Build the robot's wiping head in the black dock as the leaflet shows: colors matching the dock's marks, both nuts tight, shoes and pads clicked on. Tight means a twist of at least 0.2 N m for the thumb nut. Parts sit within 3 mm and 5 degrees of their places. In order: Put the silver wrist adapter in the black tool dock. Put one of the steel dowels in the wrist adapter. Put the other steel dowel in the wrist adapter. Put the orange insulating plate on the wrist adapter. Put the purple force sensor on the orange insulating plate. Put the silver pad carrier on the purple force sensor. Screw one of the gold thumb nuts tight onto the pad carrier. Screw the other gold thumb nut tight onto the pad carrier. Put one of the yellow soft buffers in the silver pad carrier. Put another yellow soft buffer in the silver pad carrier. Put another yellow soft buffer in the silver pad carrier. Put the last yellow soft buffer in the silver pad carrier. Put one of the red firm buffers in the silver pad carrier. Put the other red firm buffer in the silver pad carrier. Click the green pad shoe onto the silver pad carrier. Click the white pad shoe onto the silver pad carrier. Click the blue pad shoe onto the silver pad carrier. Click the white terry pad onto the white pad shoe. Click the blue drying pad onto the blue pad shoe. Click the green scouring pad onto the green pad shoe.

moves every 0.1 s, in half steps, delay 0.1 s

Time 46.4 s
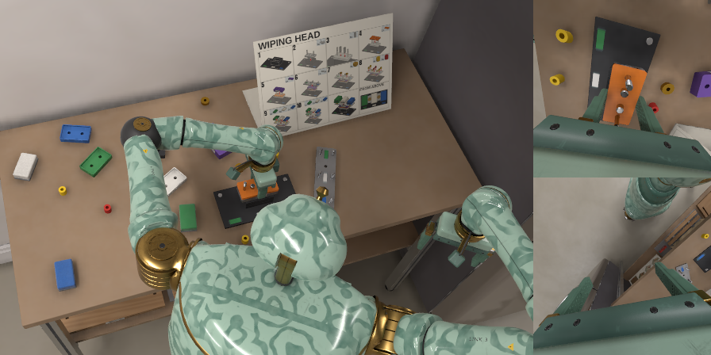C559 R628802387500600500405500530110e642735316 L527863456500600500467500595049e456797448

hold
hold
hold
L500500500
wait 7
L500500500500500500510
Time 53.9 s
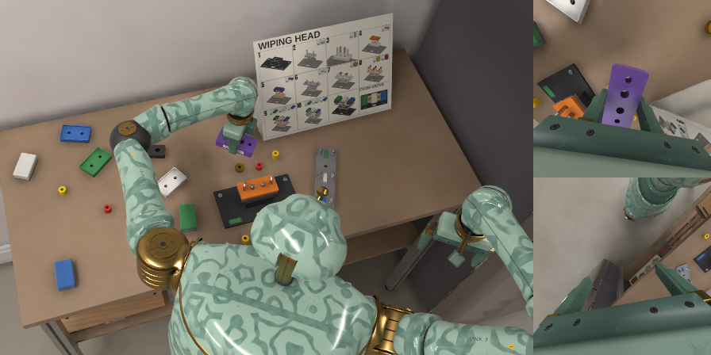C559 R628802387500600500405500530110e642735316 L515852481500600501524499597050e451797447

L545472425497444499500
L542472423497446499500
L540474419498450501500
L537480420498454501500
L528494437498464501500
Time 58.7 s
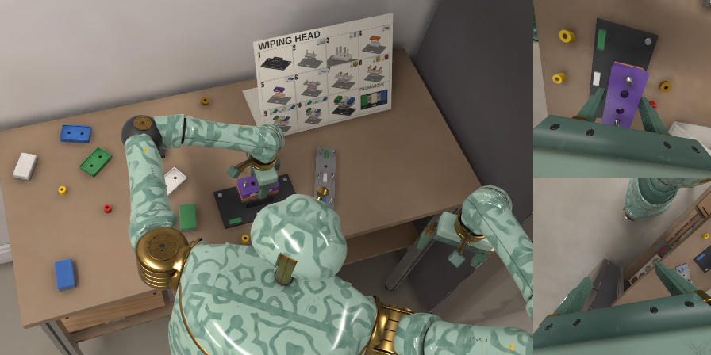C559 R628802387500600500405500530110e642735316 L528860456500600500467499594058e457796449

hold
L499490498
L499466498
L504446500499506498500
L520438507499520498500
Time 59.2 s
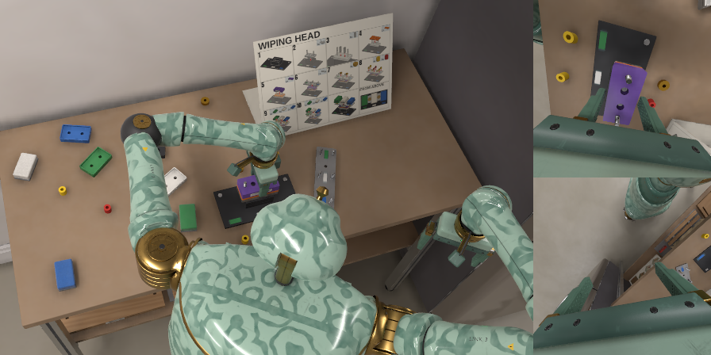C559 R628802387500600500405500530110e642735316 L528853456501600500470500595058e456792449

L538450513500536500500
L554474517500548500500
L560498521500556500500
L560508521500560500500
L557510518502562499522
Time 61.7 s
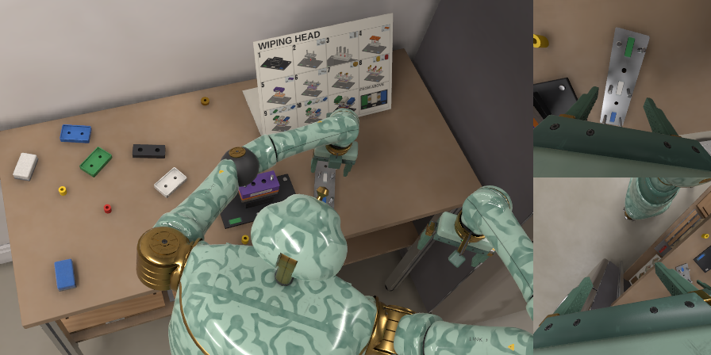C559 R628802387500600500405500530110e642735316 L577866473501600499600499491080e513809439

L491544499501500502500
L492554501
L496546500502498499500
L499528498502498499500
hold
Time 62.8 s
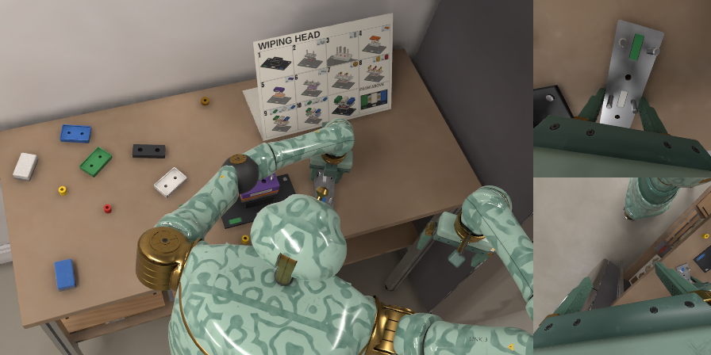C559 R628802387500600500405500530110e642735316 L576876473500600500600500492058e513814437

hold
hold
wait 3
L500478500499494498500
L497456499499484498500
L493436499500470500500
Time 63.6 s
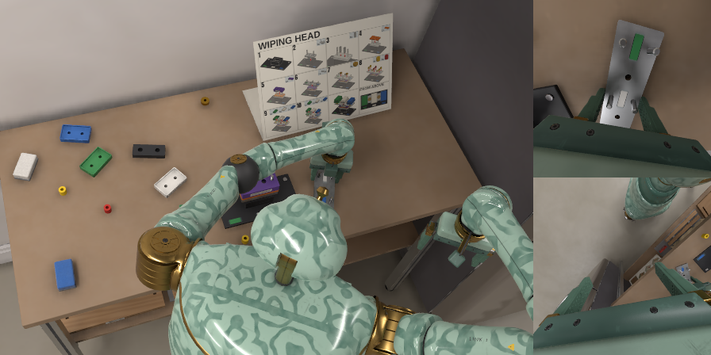C559 R628802387500600500405500530110e642735316 L576874473500600500600500495058e512813439

L487428494500456500500
L479426491500448500500
L469434489498444501500
L462444485498442501500e450466527
L456454483498442501500e446466526
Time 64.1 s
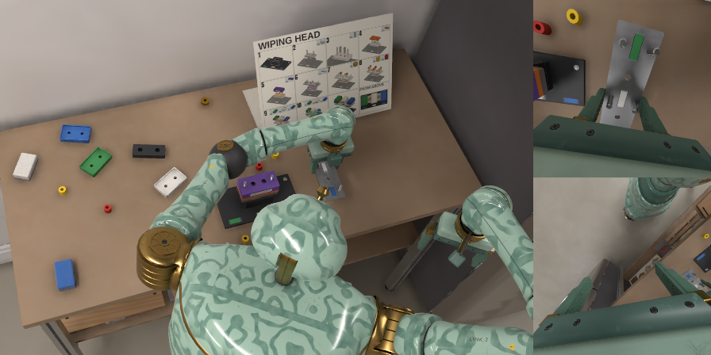C559 R628802387500600500405499530110e642735316 L571857472501600500593499537058e502805445

L451462481498440501500
L449470480498440501500
L447476481498440501500
L444482479498440501500
L444486479497440499500
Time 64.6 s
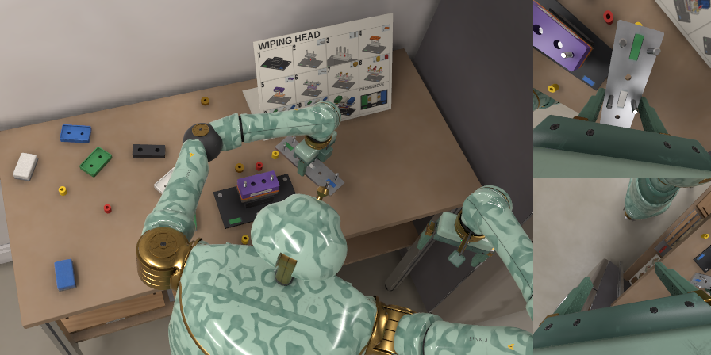C559 R628802387500600500405499530110e642735316 L558850467501600501561499579058e486799450

L442490478497440499500
L442490478498440501500
L439490477498440501500
L438492475498442501500
L436492476498442501500
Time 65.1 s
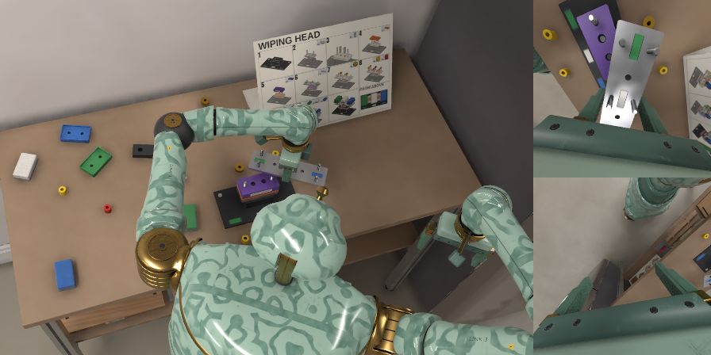C559 R628802387500600500405499530110e642735316 L543848462501600501512499599058e470793451

L435496477498446501500
L437498478498452501500
L451506481498462501500
L469512487498474501500
L486510493500486500500
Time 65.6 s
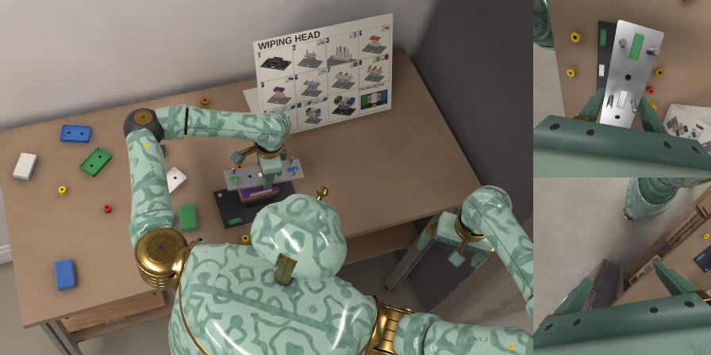C559 R628802387500600500405500530110e642735316 L529848456501600500471500596058e456790449

hold
hold
L498496501
hold
L498496501498500501500
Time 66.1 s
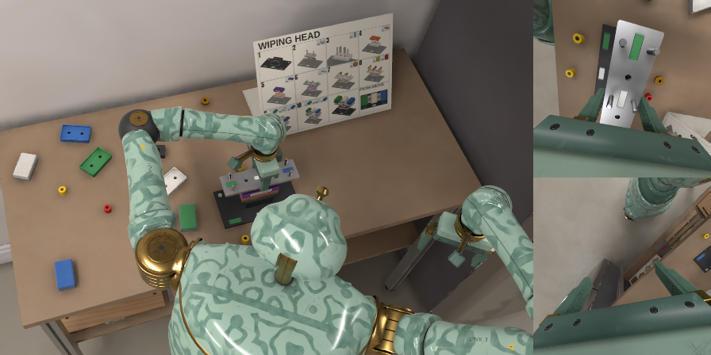C559 R628802387500600500405500530110e642735316 L528850456501600500467500594058e456790448

L498498501499500503500
L498502501
L500508500
L499510498
L499510498
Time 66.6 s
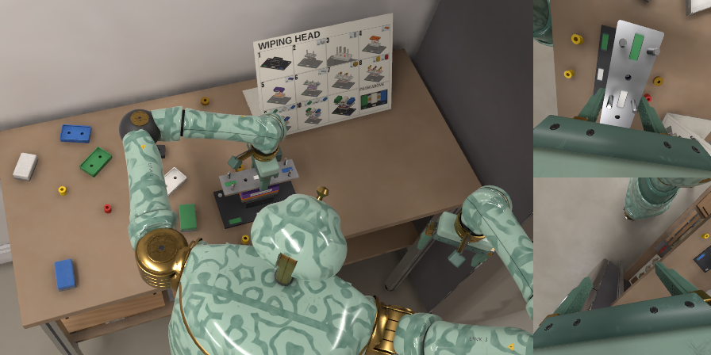C559 R628802387500600500405500530110e642735316 L527851456499600500467500594058e456791449

L500508500
L500508500
L500508500
L500508500
L500506500
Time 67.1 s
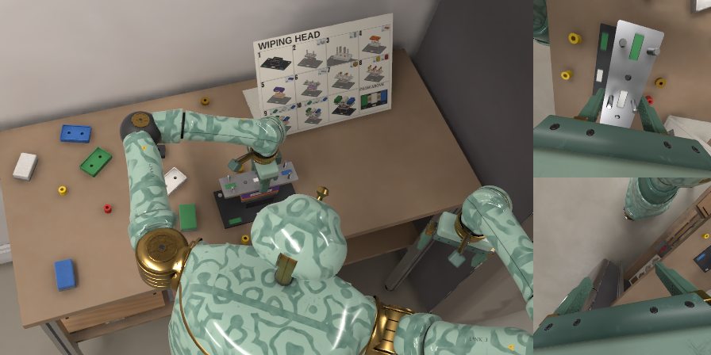C559 R628802387500600500405500530110e642735316 L528854456499600500467500594058e456792449

hold
L500502500
hold
L500504500
L499506498
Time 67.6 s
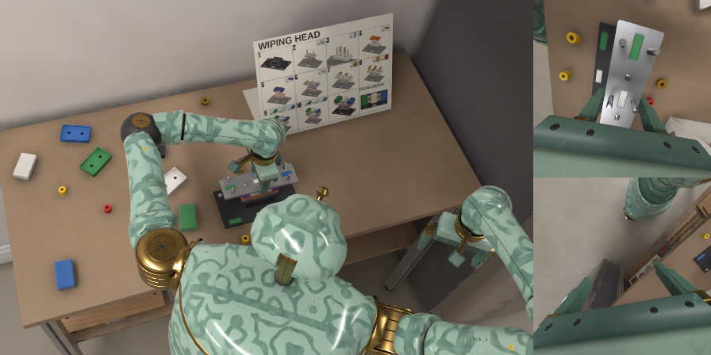C559 R628802387500600500405500530110e642735316 L528855456499600500467500594058e456793449

hold
hold
L498508501
L498510501
hold
L497510499
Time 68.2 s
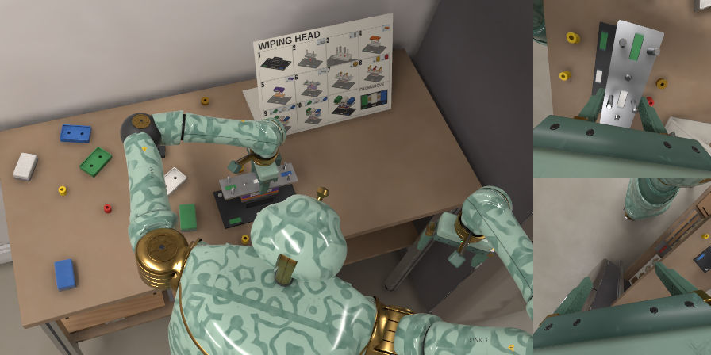C559 R628802386500600501405500530110e642735316 L528855456499600500467500594058e456793449

hold
L498510496
L499510498
L501510497
L502510499
L500510500
hold
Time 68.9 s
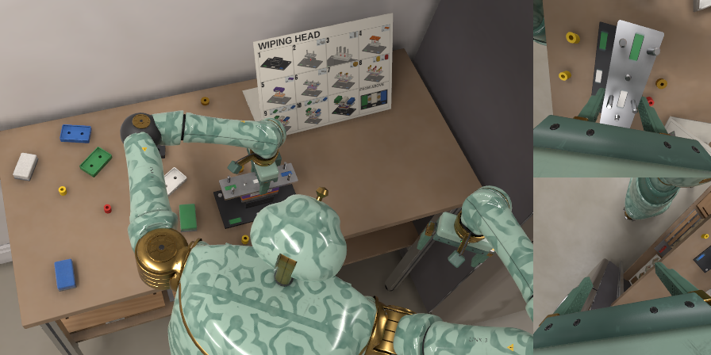C559 R628802387500600500405500530110e642735316 L528855456499600500467500594058e457793449

L498510501
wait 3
L499504498
L499500498
L499498498
hold
hold
L499502498
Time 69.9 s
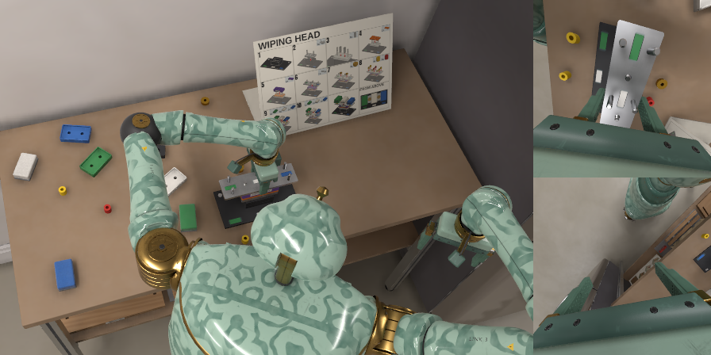C559 R628802387500600500405500530110e642735316 L527855456499600500467500594058e456793449

L499504498
L499506498
L499508498
L499508498
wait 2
L499506498
L498504496
hold
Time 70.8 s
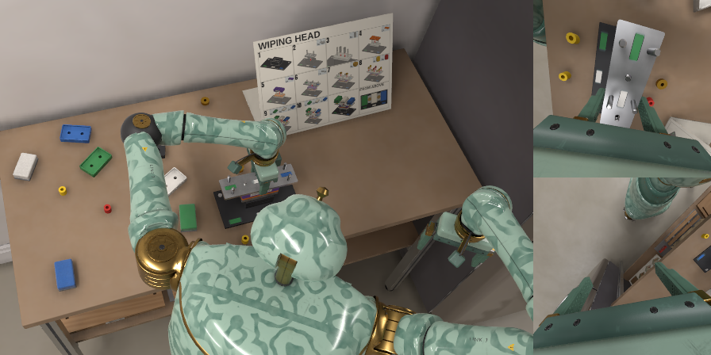C559 R628802387500600500405500530110e642735316 L527855456499600500467500594058e457793449

hold
hold
L498504496
hold
L498506496
hold
L499506498
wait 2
L500498500500500500500
hold
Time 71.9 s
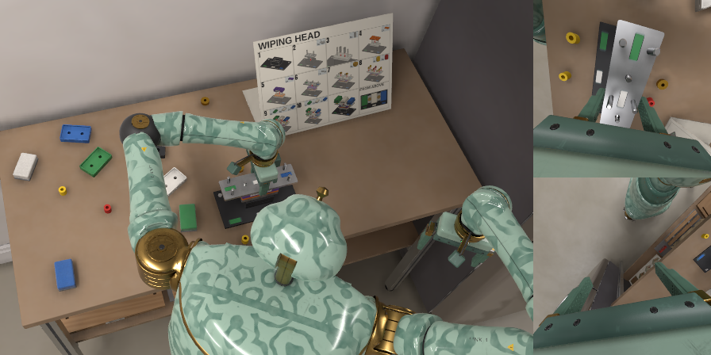C559 R628802387500600500405500530110e642735316 L527856456500600500467500594058e456793449

hold
hold
L499500498500500500510
L499500498500500500508
hold
hold
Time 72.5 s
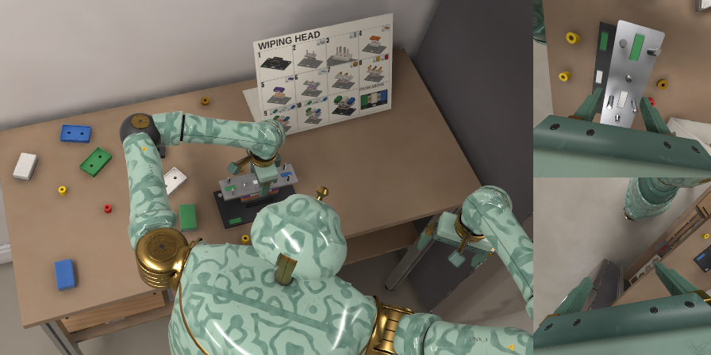C559 R628802387500600500405500530110e642735316 L527856456500600500467500594066e456793449

L500498500
L500482500
L498460501
L491446515498496501500
L481444538498488501500
L471468566500478500500
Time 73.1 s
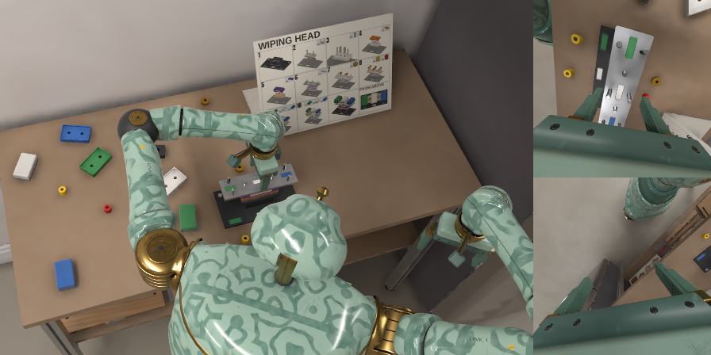C559 R628802387500600500405500530110e642735316 L526846459500600500464500593066e455787448

L463502584500472500500
L458532584500468500500
L458546571500466500482
L470564542500466500500
L486584514502470499500
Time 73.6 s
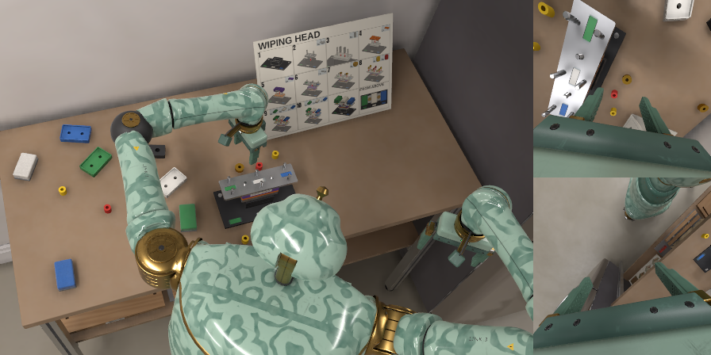C559 R628802387500600500405500530110e642735316 L516854478500600499439501579048e451792447

L497582499503476501500
L498566496503484501500
L499540498502492499500
hold
hold
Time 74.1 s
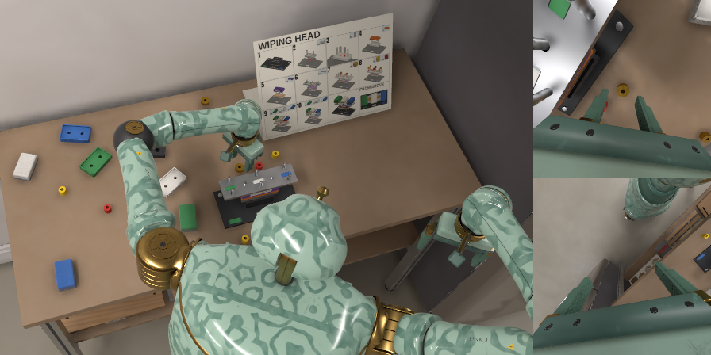C559 R628802387500600500405500530110e642735316 L515868478500600500429500571048e452799447

hold
L499516498
L497532499
L497538499
L499530498
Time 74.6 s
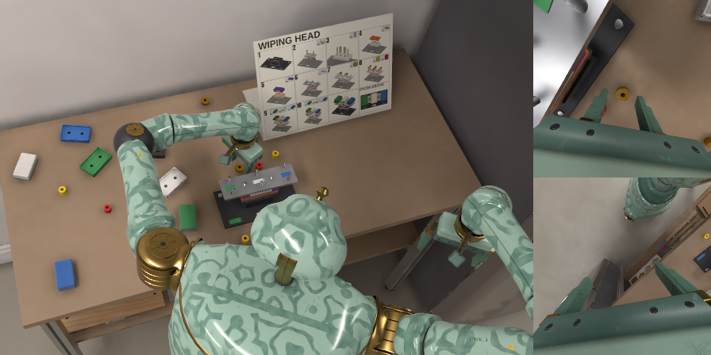C559 R628802387500600500405500530110e642735316 L515874478500600500430500571048e452802447

L499518498
hold
L500500500
L500500500500500500460
L500500500500500500460
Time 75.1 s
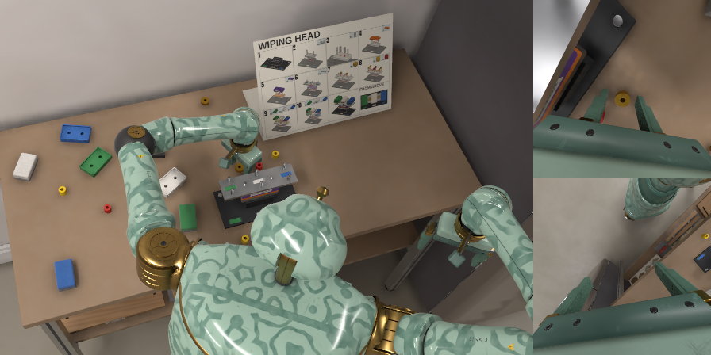C559 R628802387500600500405500530110e642735316 L515876477500600500430500571030e452803447

L499498498500500500470
L499498498
hold
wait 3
L500476500500496500500
L499450498500490500500
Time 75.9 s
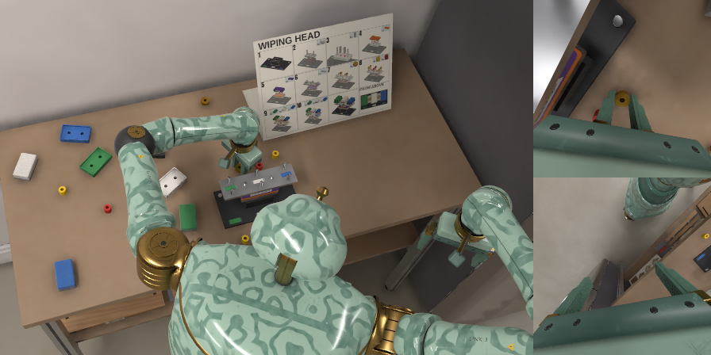C559 R628802387500600500405500530110e642735316 L515875477500600500429500571025e452802447

L500426494500482500500
L501418487500472500500
L502414478498466501500
L505418464498462501500
L506432446498460501500
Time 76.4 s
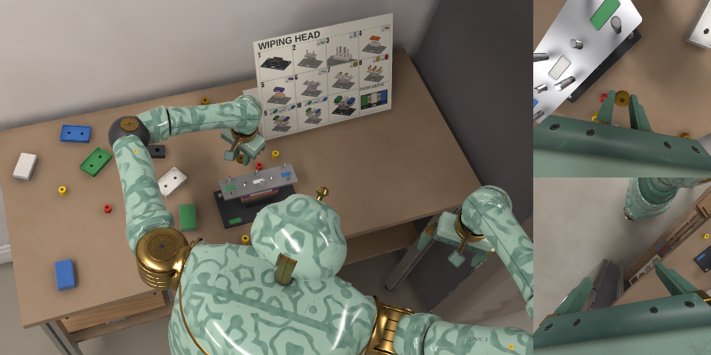C559 R628802387500600500405500530110e642735316 L516856474500600500416500554025e449790446

L508450430498458501500
L510468423498462501500
L511482422498468501500
L509500438497476499500
L507512458497484499500
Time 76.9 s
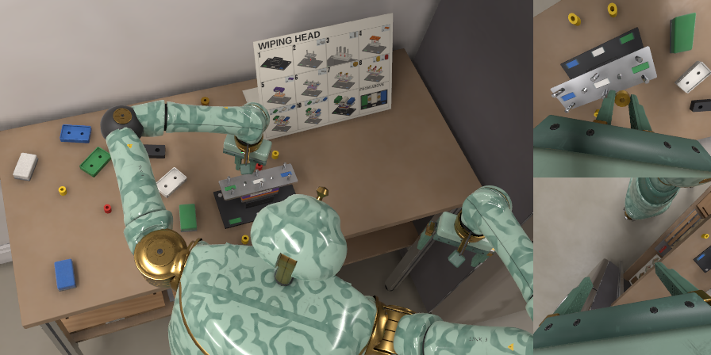C559 R628802387500600500405500530110e642735316 L518846457500600501403500524025e448782445

L502512480
L501504493500498500500
L499500498
hold
hold
hold
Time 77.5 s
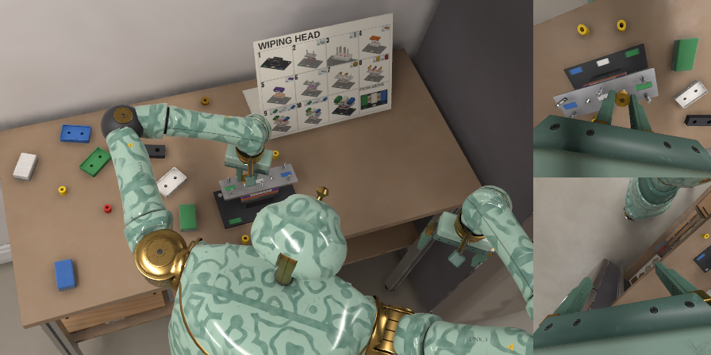C559 R628802387500600500405500530110e642735316 L519848453500600500402500519025e448782445

hold
L498502501501500502500
L496506502
L498508501
L500508500500490500500
L500506500500476500500
L500502500500464500500
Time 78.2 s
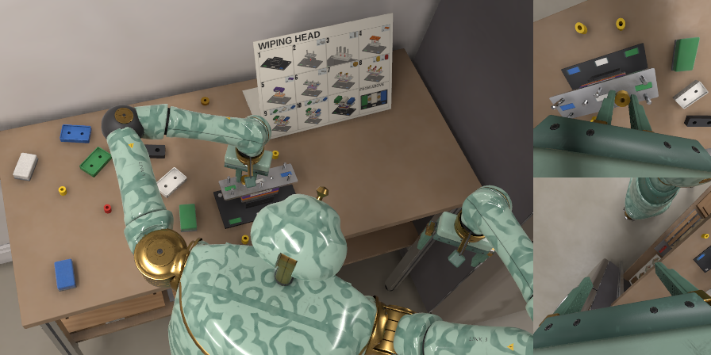C559 R628802387500600500405500530110e642735316 L519850453499600500401499514025e448783446

L499500498500460500500
L499502498500460500500
L498502501500460500500
L498502501500460500500
L499502498500460500500
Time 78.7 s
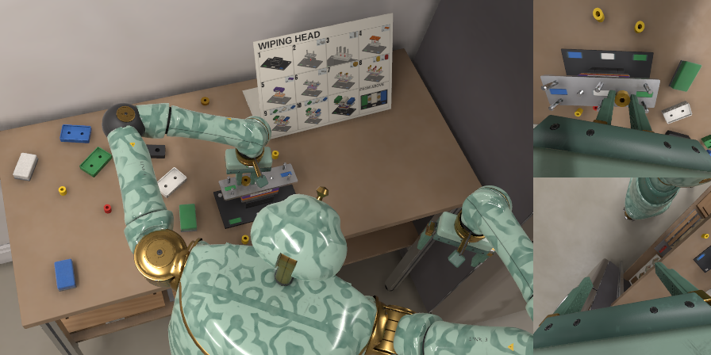C559 R628802387500600500405500530110e642735316 L518851453499600500402499479025e449780446

L499502498500460500500
L499502498500460500500
L500502500500468500500
L500502500500484500500
L500502500
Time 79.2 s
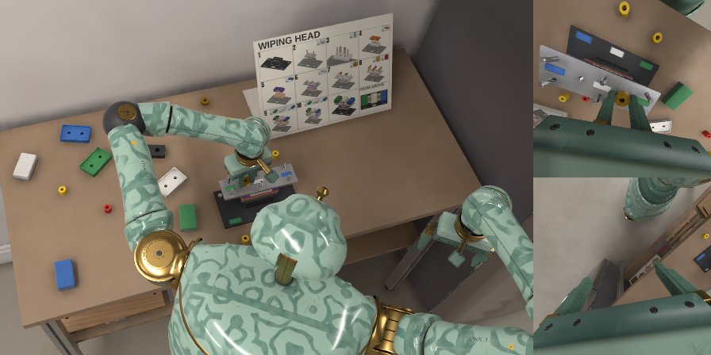C559 R628802387500600500405500530110e642735316 L518852453499600500414499449025e449779445

L500504500
hold
hold
L500504500500546500500
L500504500500594500500
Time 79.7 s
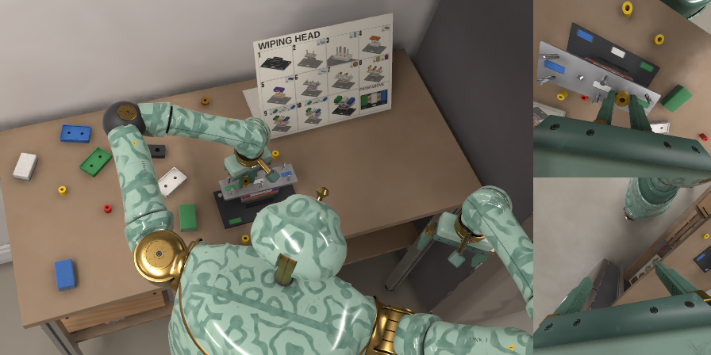C559 R628802387500600500405500530110e642735316 L518852453499600500409499458025e449780446

L500504500500616500500
L500504500500618500500
L500504500500618500500
L498504501500620500500
L498504501500620500500
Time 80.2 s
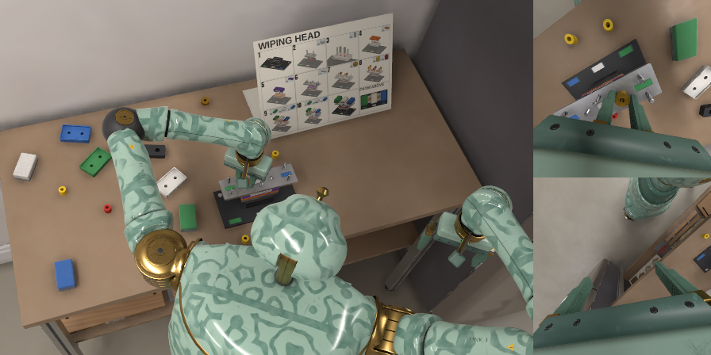C559 R628802387500600500405499530110e642735316 L519852453500600500418500557025e448786446

L498504501500620500500
L498504501500618500500
L498504501500618500500
L498504501500620500500
L499504503500620500500e499536498
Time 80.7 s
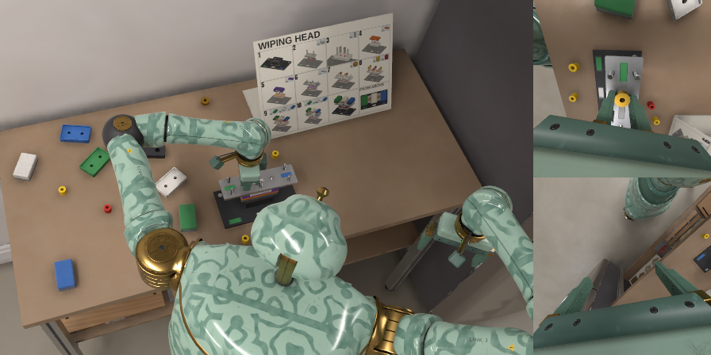C559 R628802387500600500405499530110e642735316 L519852453500600500508500600025e447793446

L499504503500620500500
L499504503500618500500
L499504503502618499500
L499504503502620499500
L498504505502620499500
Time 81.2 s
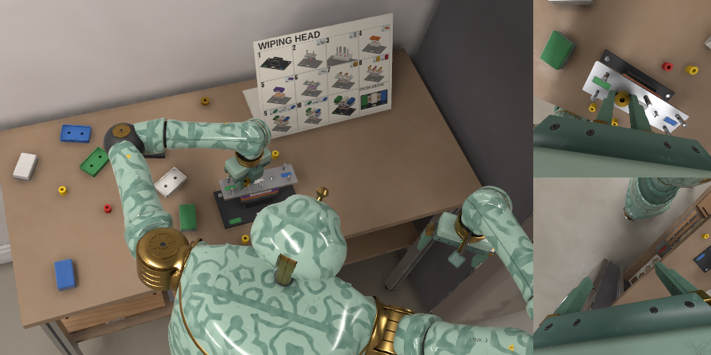C559 R628802387500600500405500530110e642735316 L518852453500600499591501542025e447800445

L500504504502618499500
L500504504502618499500e507536495
L500504504502620499500
L500502504502620499500
L502502504502620499500
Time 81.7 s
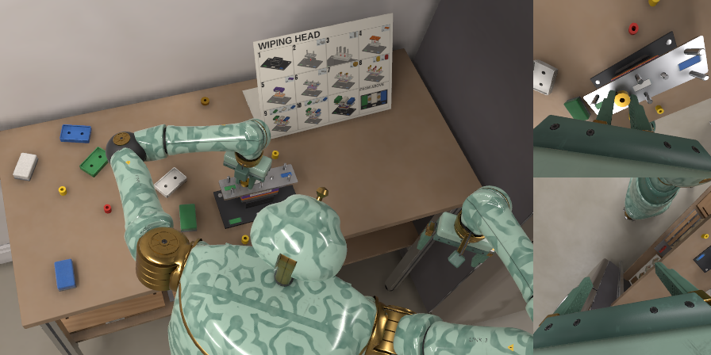C559 R628802387500600500405500530110e642735316 L518852453499600499581500442025e448808444

L502502504502618499500
L502502504502618499500e510540492
L502502504500618500500
L502502504500612500500
L502502504501572497500
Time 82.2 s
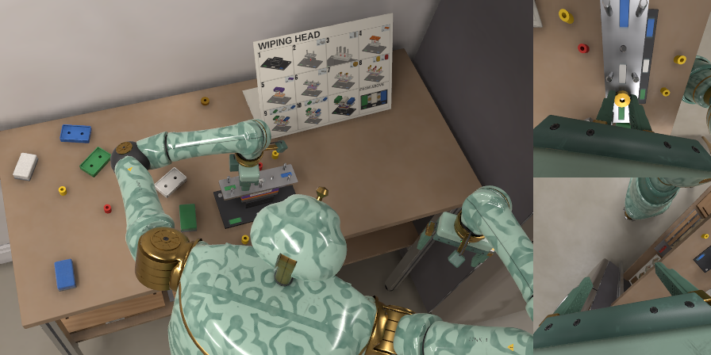C559 R628802387500600500405500530110e642735316 L518852453499600499492499400025e450816442

L502502504501522497510
L501502502500458500508
L502502499500408500500
L500498500500384500500e491472506
L499498498500380500500
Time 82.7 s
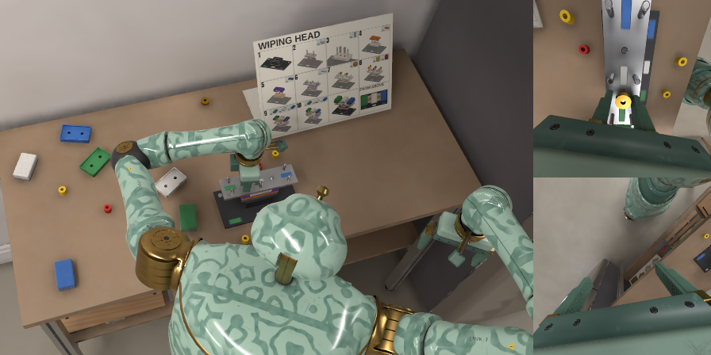C559 R628802387500600500405500530110e642735316 L518853453500600500533500406033e449813443

L500500500500378500500
L500500500500378500500
L500498500500378500500
L497498499500380500500
L499498498500380500500
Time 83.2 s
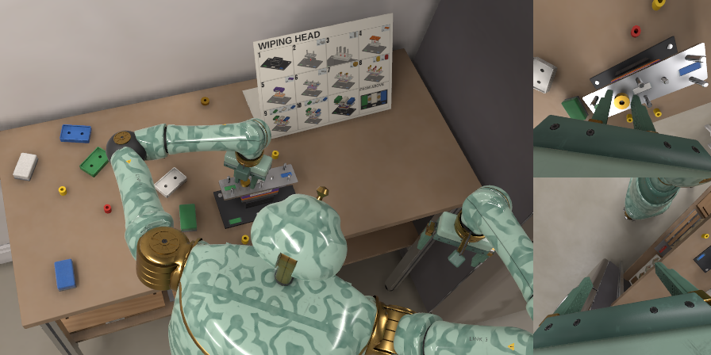C559 R628802387500600500405500530110e642735316 L518853453500600500599500486033e447804444

L499498498500378500500e502478504
L500498500500378500500
L500498500500380500500
L500498500500380500500
L499498498498378501500
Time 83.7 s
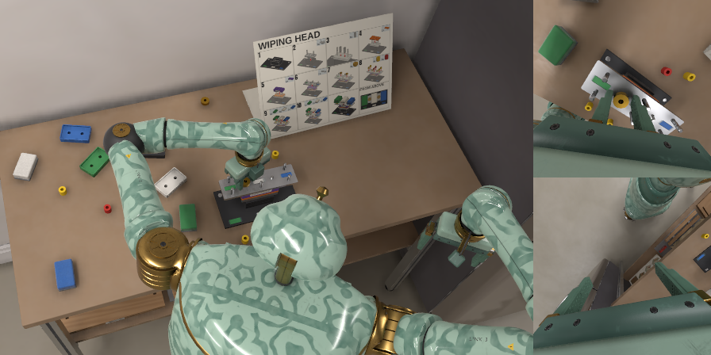C559 R628802387500600500405500530110e642735316 L518852453500600500558500581033e447797445

L499500498498378501500
L499498498500380500500
L500498500500380500500
L500498500500378500500
L500500500500378500500
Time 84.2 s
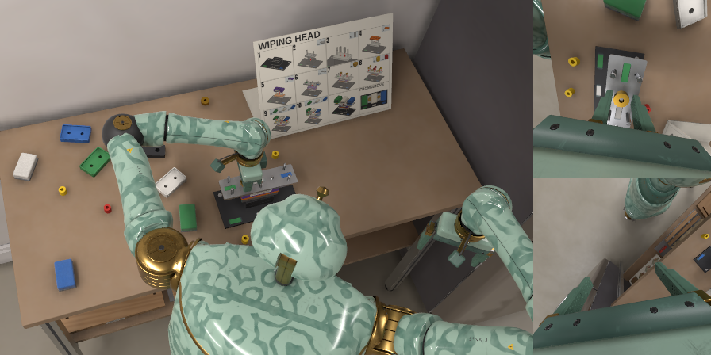C559 R628802387500600500405500530110e642735316 L518852453500600500455500589033e447789446

L499498498500380500500
L499498498500380500500
L499498498500380500500
L500498500500378500500
L500498500500386500500
